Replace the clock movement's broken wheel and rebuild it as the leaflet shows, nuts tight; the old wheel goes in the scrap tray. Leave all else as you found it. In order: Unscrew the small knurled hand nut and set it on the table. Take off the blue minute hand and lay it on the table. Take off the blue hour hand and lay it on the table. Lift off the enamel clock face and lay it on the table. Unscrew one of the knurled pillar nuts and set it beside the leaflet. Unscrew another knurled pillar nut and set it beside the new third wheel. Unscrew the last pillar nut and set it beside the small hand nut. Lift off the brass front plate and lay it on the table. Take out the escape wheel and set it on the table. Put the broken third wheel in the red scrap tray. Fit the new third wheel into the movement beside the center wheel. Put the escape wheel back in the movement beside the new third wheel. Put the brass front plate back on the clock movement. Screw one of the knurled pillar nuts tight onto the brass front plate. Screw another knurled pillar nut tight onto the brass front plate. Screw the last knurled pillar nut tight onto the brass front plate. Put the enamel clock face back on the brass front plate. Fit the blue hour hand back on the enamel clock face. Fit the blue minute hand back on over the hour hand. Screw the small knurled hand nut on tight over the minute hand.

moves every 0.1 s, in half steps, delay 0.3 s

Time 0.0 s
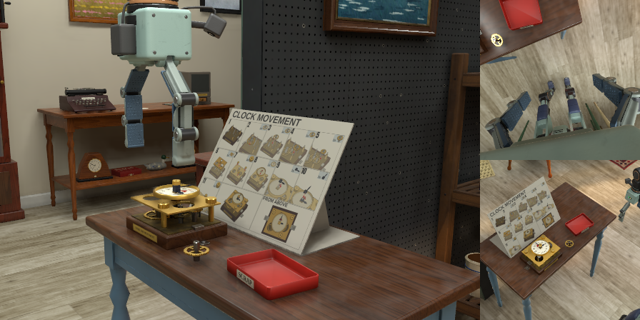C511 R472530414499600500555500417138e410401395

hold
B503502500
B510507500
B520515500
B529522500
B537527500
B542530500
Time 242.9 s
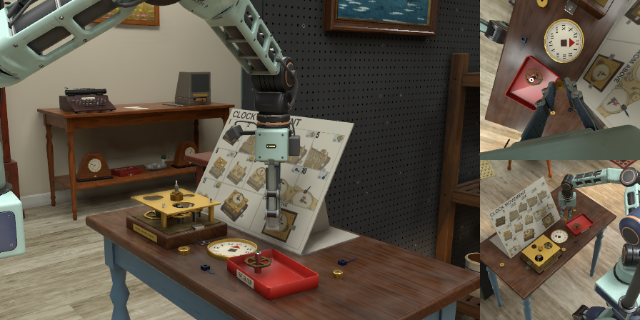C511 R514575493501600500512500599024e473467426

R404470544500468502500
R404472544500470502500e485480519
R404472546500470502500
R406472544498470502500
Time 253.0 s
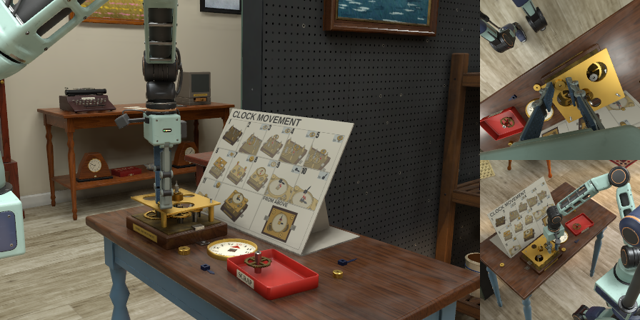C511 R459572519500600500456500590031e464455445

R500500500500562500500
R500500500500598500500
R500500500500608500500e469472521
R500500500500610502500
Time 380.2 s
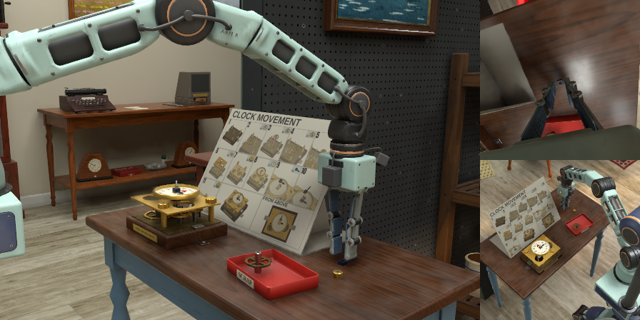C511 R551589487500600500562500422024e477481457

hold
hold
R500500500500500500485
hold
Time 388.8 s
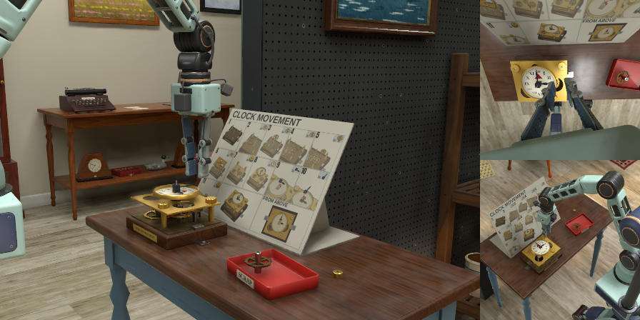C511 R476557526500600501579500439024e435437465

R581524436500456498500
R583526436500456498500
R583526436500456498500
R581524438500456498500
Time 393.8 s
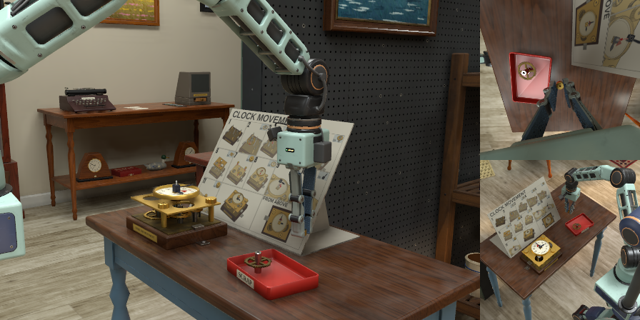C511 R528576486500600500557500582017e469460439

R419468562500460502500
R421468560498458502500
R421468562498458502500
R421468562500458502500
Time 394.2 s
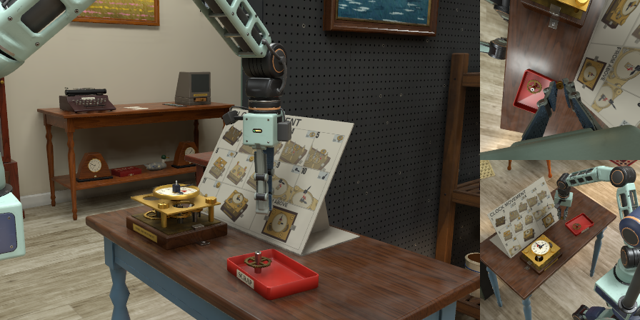C511 R510569500501600500529500596017e462452443

R423470559500460502500
R421468562500460500500e485488519
R419468562500458500500
R423472559500460502500
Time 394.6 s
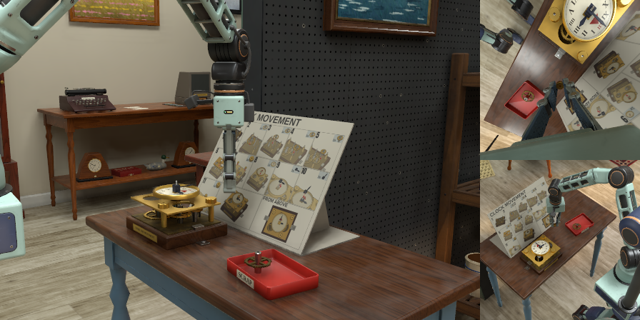C511 R493561513500600500497500600017e456446447

R425476559500460502500
R430488554500464500500
R450514539500474500500
R471534523500484502500
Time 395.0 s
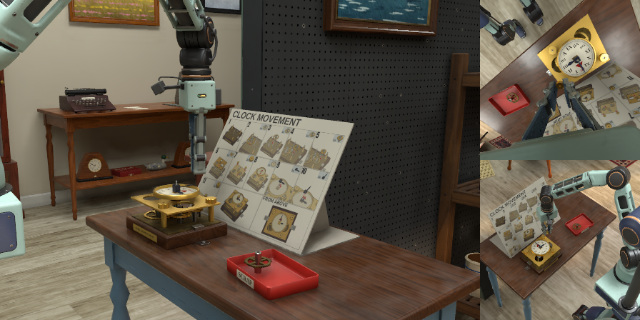C511 R475555527500600500466500594017e452444452

R489534510
R498522502
R500510500502500500500
hold
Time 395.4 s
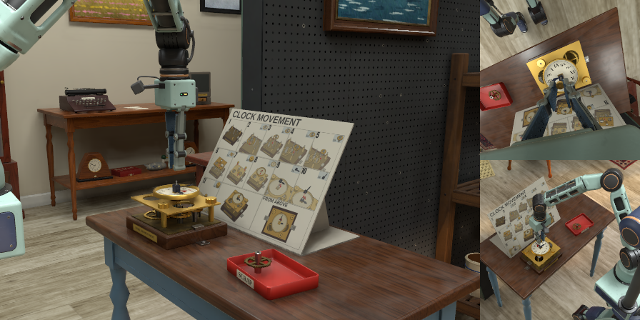C511 R464555535500600499448501585017e452446459

hold
hold
hold
hold
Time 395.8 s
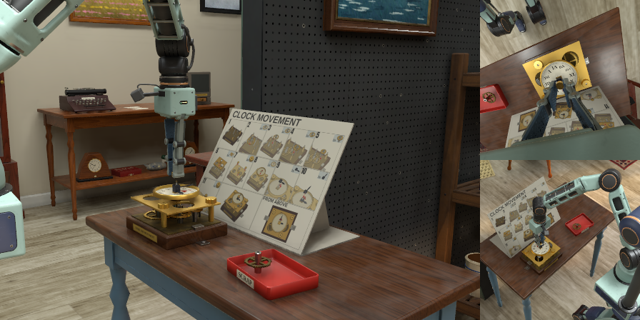C511 R463560536500600500447500585017e453447459

hold
R500502498
R502504498
R504508497
R502510500
R500510500
R498510500
R498512500
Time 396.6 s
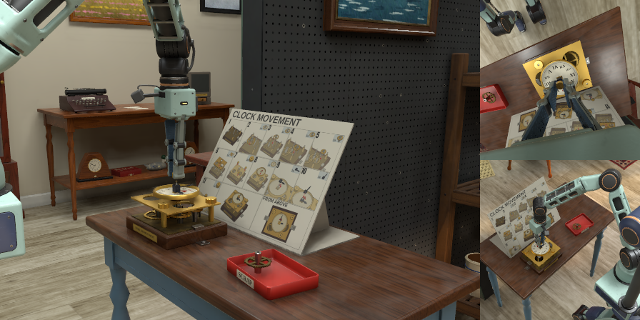C511 R464561535500600500447500585017e454448459

R500512500
R500510500
hold
hold
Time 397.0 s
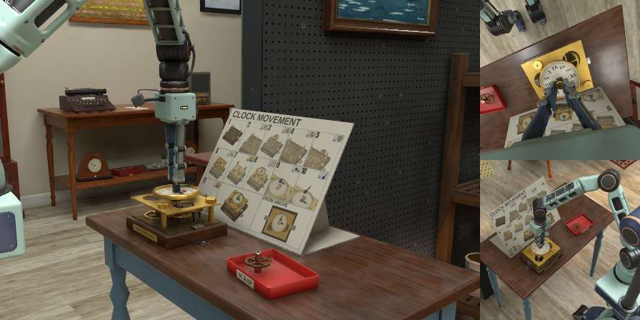C511 R464563535500600500447500585017e454448460

R502502500500546500500
R502502500500594500500
R502502500500608500500
R502502500500612500500
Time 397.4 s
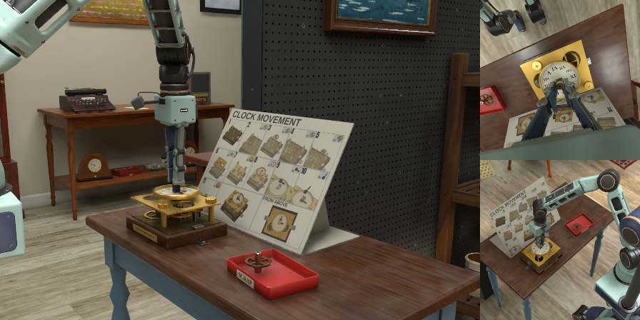C511 R464564536500600500447500585017e455449461

R502502498500610500500
R502502498500610502500
R502502498500610502500
R500502498498610500500
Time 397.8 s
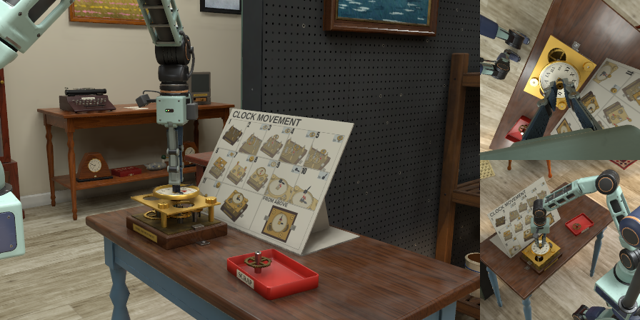C511 R464564536500600500521500598016e448445464

R500502498498610500500
R500502498498610500500
R500502498498612502500
R500502498500610502500
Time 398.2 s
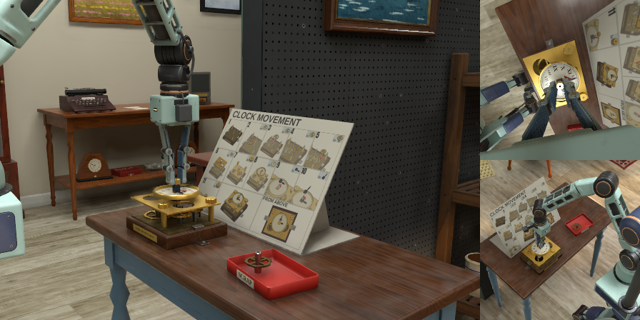C511 R464564536500600501587500549016e441442468

R500502498500610500500
R500502498498610500500
R500502498500612502500e480498515
R498502498500608502500
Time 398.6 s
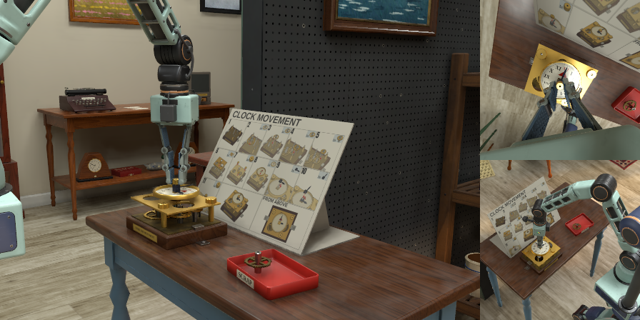C511 R464564536500600501597500477017e434440472

R498502498500610502500
R498502498500612502500
R498502498500608500500
R498502500498610502500
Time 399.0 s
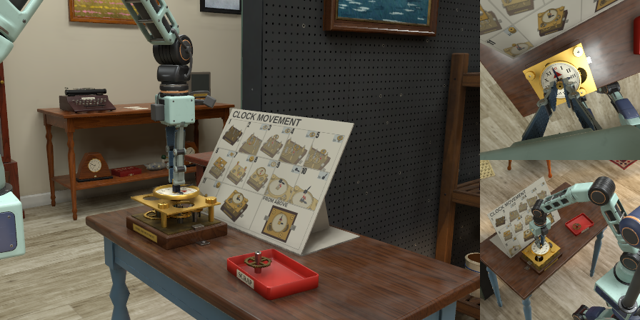C511 R464564536500600501539501408017e429439476

R498502500500608502500
R498502500500610500500
R498502500500610500500
R498502500500612502500
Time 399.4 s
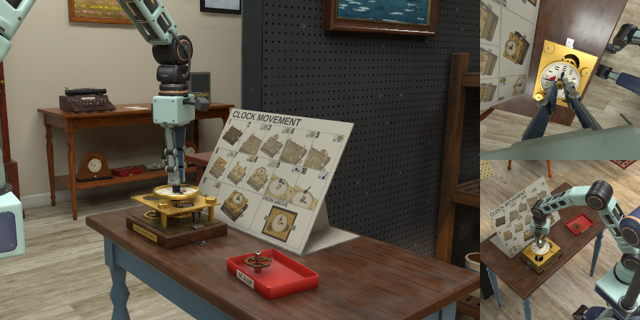C511 R464564536500600500456500410016e423439480

R498502500500612502500
R498502500500604500500
R498502500498562500500
R498502500498520500500
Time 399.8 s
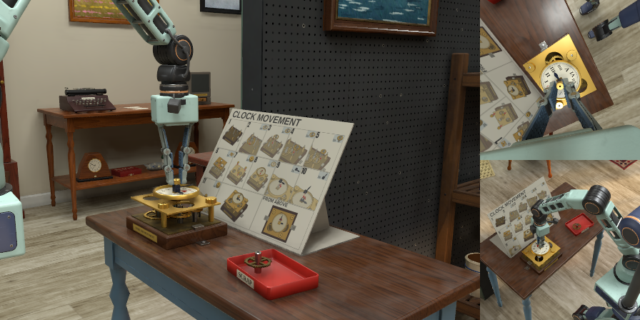C511 R464564536500600500404500473016e418439484

hold
hold
R500502500500498500514
hold
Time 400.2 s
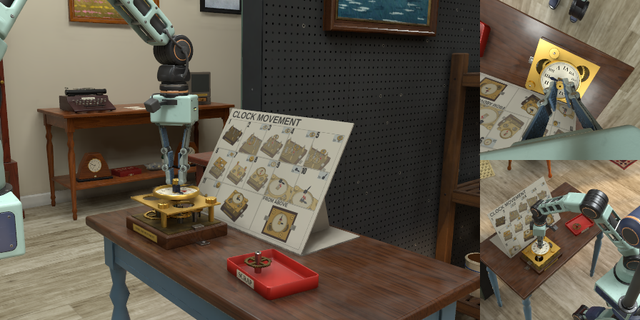C511 R464564536500600500403500523016e414440487

hold
hold
R500500500500492500500
R500500500500454500500
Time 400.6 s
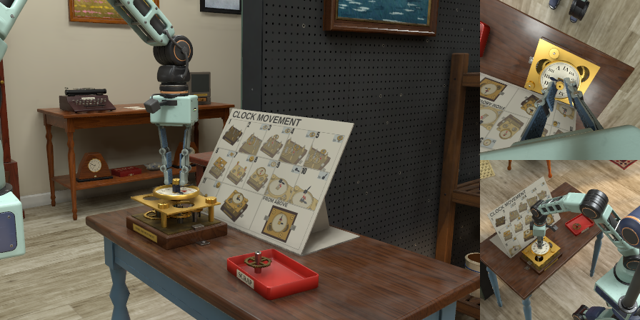C511 R464564536500600500403500522030e414440487

R500500500500412500500
R500498500500394500500
R500498500500390498500
R502500500500390498500
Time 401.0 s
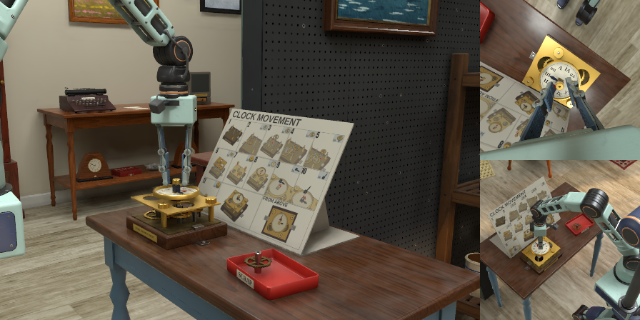C511 R463564536500600500400500497031e415440486

R502500500500390500500
R500500502500390500500e533500476
R500500500500390500500
R500500500500392500500
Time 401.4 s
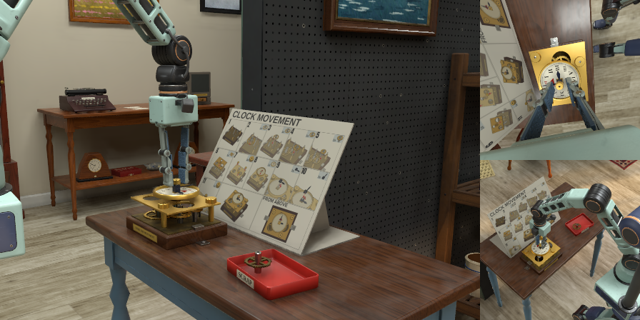C511 R463564535501600500427500431031e420439482

R500498500500388500500
R500500500500390500500
R500500500500390500500
R500500500500390498500
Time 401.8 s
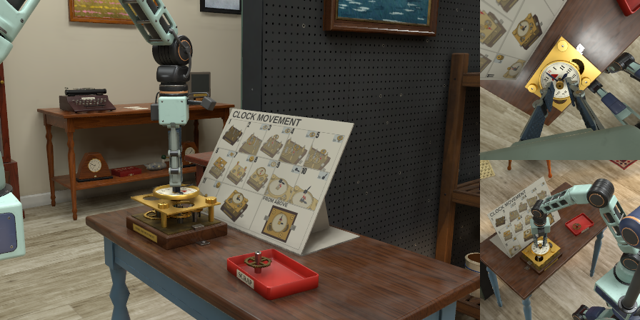C511 R464564536500600500504500400031e427439477

R500500500500390498500
R500500500500392500500
R502500500498390500500
R502500500500390498500
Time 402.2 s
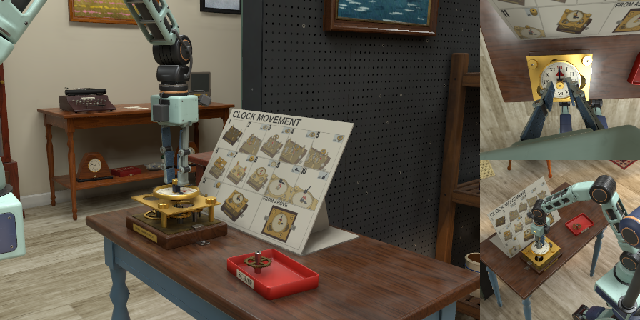C511 R464564536500600501584500445031e432439473

R500500500500392500500
R500500498500390500500
R500500500500390500500
R498500500500390498500
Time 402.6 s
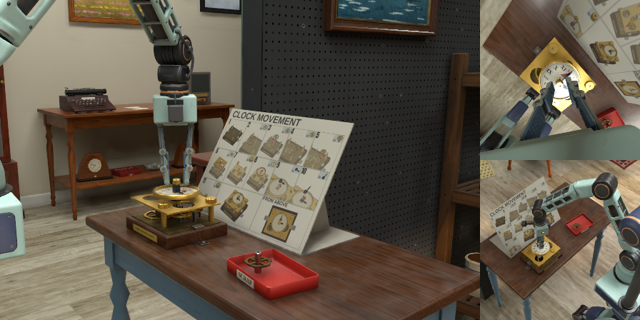C511 R464564536500600500596500527031e438441470

R500500500500392498500
R500500500500390500500
R502500500500390500500e539520479
R500500500500388498500
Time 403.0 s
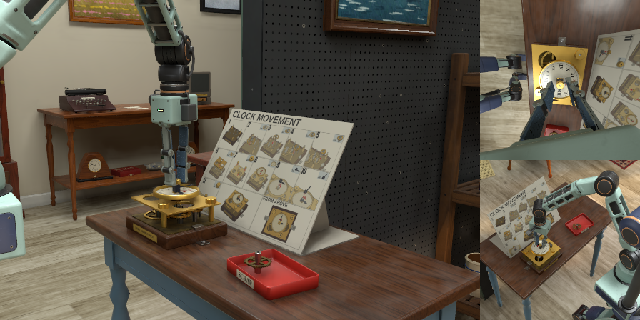C511 R464564536500600500554500584031e444443466

R500500498500398500482
R500500500500438500500
R502500500500480500500
hold
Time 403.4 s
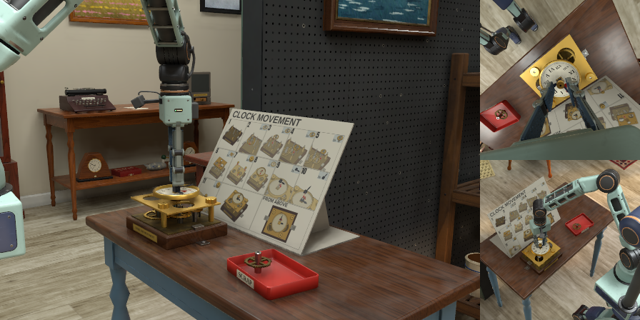C511 R464564535500600500472500596031e452447462

hold
hold
R500502498500508500500
R500502498500548500500
R500502498500590500500
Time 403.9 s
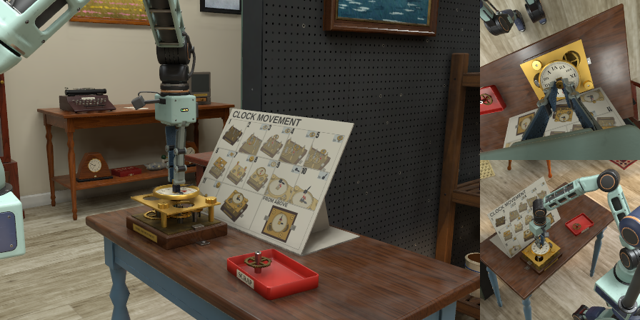C511 R464564536500600500447500585017e455449460

R500502498498606500500
R500502498498608502500
R500502498500610502500
R500502498500610500500
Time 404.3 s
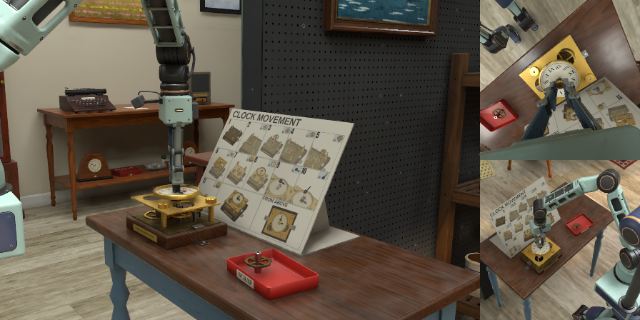C511 R464564536500600501480499598017e451447462

R500502498498610500500
R500502498498612500500
R500502498498612502500
R500502500500608502500
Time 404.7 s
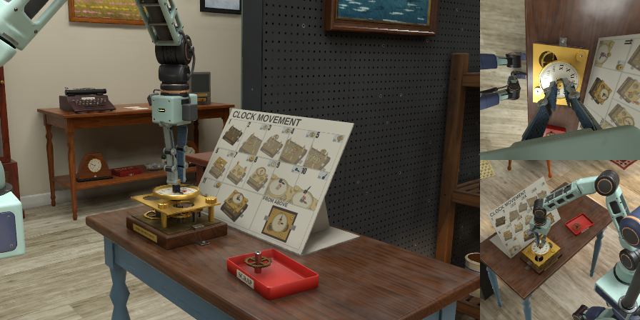C511 R464564536500600501559499581017e444443466

R500502500500610500500
R500502500498610500500e478496516
R500502500498610502500
R500502500500610502500
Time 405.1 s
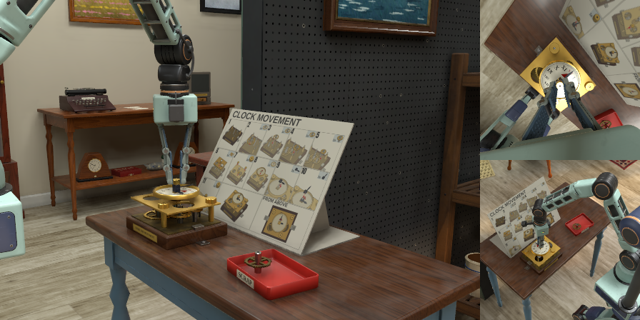C511 R464564536500600501600500509017e437440470

R500502500500610500500
R500502500500610500500
R500502500500610500500
R500502500500610500500
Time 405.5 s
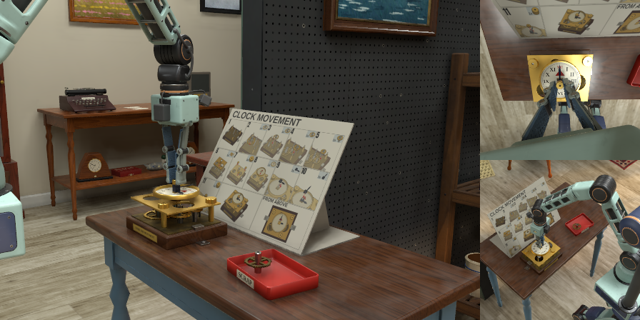C511 R464564536500600500579500439017e432439474

R500502498500608500500
R500502498500610500500
R500502498500610502500
R500502498500608502500
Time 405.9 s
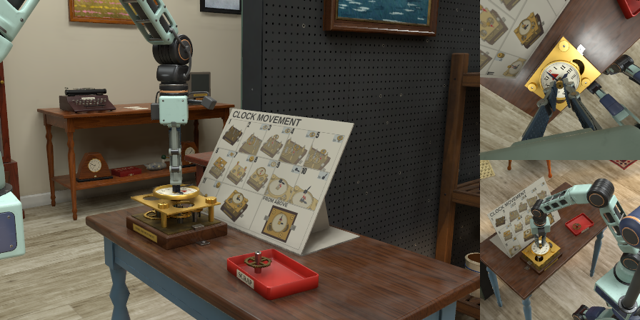C511 R464564536500600500507500400017e426439478

R500502498500610500500
R500502498498610500500
R500502498498610500500
R500502498498604500500
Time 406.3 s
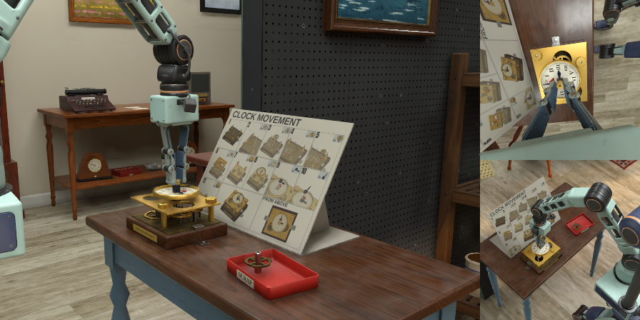C511 R464564536500600501423500436017e421439482

R500502498500562500500
R500502498500522500500
hold
hold
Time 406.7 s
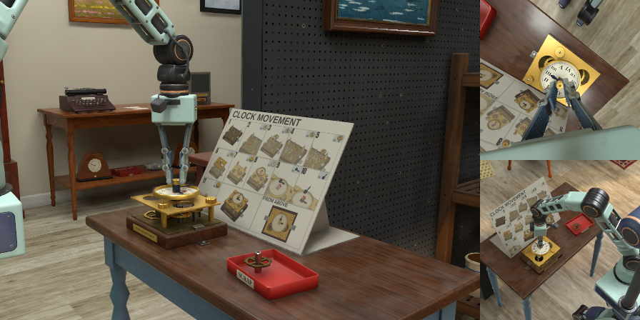C511 R464564536500600500401500513017e415440486

R500502498498498500514
hold
hold
R500500502500500500500
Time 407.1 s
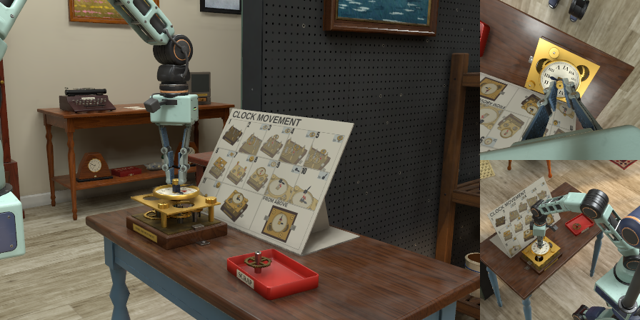C511 R464564536500600500403500523016e414440486

R500500500500492500500
R500500500500452500500
R500500500500412500500
R500500500500392500500
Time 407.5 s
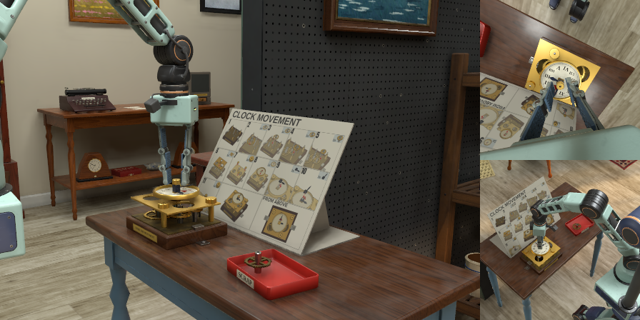C511 R464564536500600500403500523031e414440487

R500498500500390500500
R500498500500390500500
R500500502500392500500
R500502502500390500500
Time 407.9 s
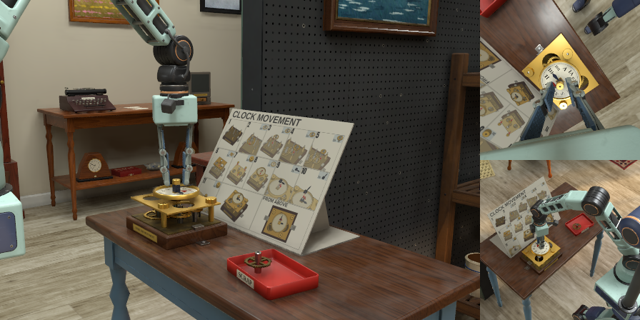C511 R464564535500600499406500467031e418440484

R500500500500390500500
R500500498500390500500
R500500500500390500500e531500477
R500500500500390500500
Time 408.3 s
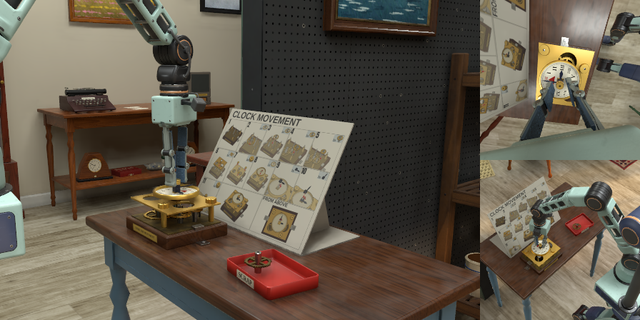C511 R464564536500600500462500407031e424439480

R502500500500392500500
R500500500500390500500
R500500500500390500500
R500500500500390500500
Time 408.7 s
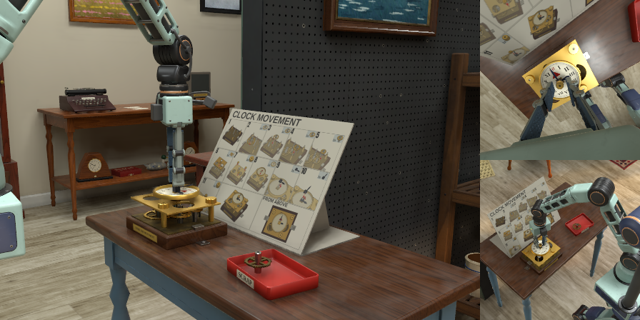C511 R464564536500600500544500410031e430439476

R500500500500390500500
R500500500500388498500
R500500500500392498500
R500500500500392500500
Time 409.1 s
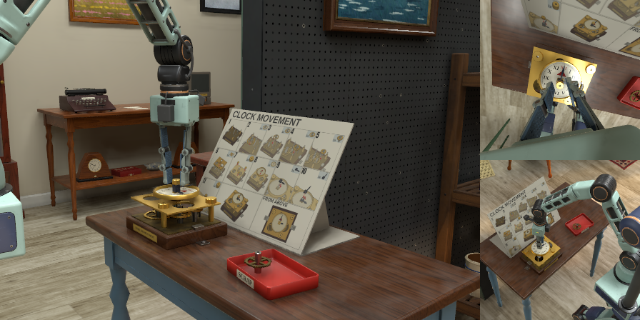C511 R464564536500600500596500473031e435440472

R500500500500390500500
R500500500500390500500
R500502500500388500500
R502500500500390500500
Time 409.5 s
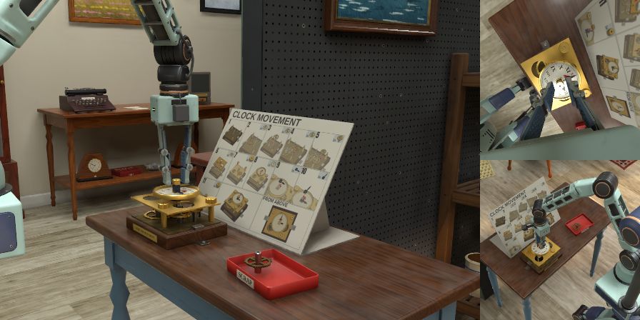C511 R464564536500600500589500545031e441442468

R500500498500390498500e537520478
R500500500500390498500
R500502500500398500482
R500500500500436500500
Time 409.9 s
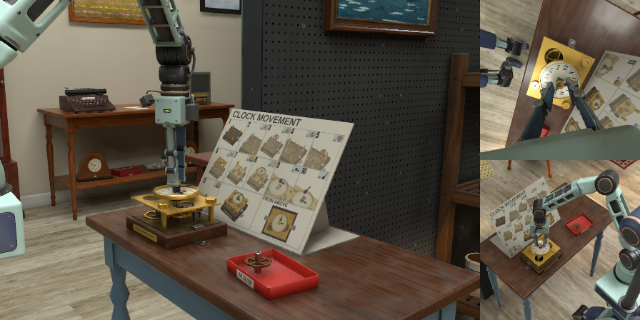C511 R464564535499600500515500599031e448445464

R500500500500478500500
hold
hold
hold
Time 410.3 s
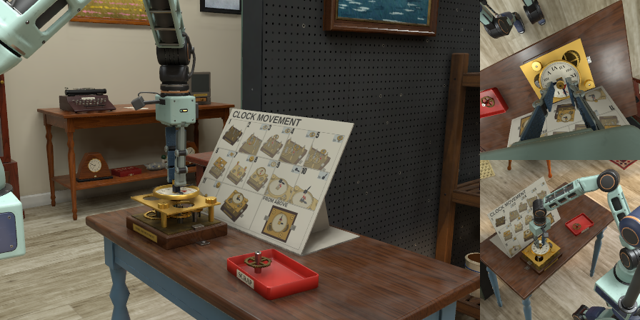C511 R464564535500600500448500585031e455449460

hold
hold
R500500498500508500500
R500500498500546500500
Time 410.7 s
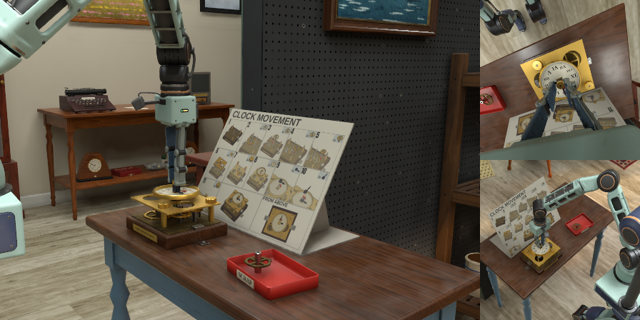C511 R464564536500600500447500585017e455449460

R500500498500588500500
R500500498500608502500
R500500498500612502500
R500500500498612500500
